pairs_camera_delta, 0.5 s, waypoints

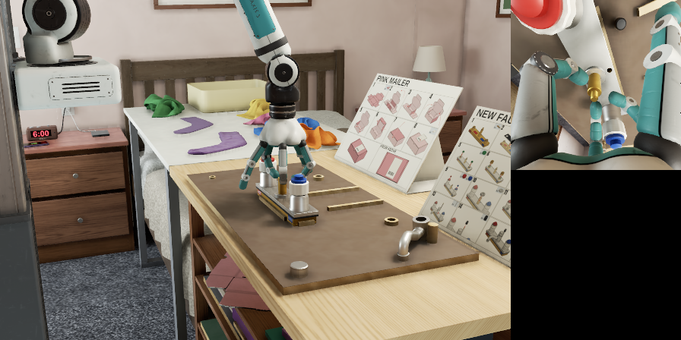R 64 25 1346, 2 97 26, 55 21 -81, 39, tips 0 -29 133, 100 -32 140, 16 22 133, -16 22 132, -90 -30 145. Base. Camera 457, -2 -97 -26

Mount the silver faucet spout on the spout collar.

position x=+45 y=-66 z=-44 rotation rx=+0.0 ry=+0.0 rz=+0.2 grip=+6 thumb thumb_x=+0 thumb_y=-2 thumb_z=+0 index index_x=+12 index_y=-4 index_z=-10 middle middle_x=+3 middle_y=+3 middle_z=+0 ring ring_x=-2 ring_y=+2 ring_z=+0 little little_x=-22 little_y=-7 little_z=-15 | base forward=+0 left=+0 turn_left=+0.0
